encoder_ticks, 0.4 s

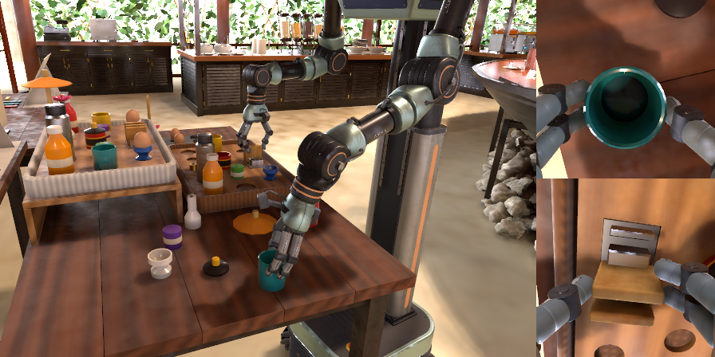R joints -22 14 109 13 -86 4, 299 -295 858, 1 1 -100, 100 2 1, 48, tips 0 -33 145, 12 29 146, -12 35 146. L joints 19 7 55 19 -57 56, 574 267 815, 32 -15 -94, -42 -91 0, 50, tips 0 34 146, 12 -34 147, -12 -33 147. Torso joints 890. Base. Camera 946 832 1259, -49 -79 -37, -85 52 3
1797,2206,3293,2198,1070,2090,48,0,-33,145,12,29,146,-12,35,146,2267,2129,2673,2264,1400,2682,50,0,34,146,12,-34,147,-12,-33,147,890,0,0,2048

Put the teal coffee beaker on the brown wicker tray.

1800,2201,3278,2194,1082,2085,33,0,-28,145,12,30,146,-12,28,145,2267,2129,2674,2264,1400,2682,35,0,25,144,12,-26,146,-12,-27,146,890,0,0,2048
